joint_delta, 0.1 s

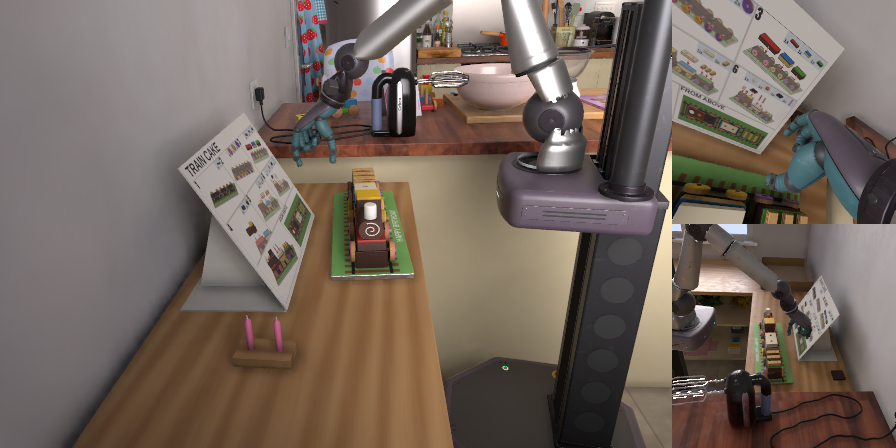R joints 8 24 9 103 -2 23 -1, 570 24 152, -12 2 -99, 99 5 -12, 44, tips 15 6 124, 15 87 125, 6 43 74, -10 40 66, -21 39 60. Torso joints 644. Base. Camera 203 1124 494, 26 -88 -40, -96 -27 -4

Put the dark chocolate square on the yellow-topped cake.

R599601561394545520394500t500500500i500500500m500500500r500500500l500500500 B500500500
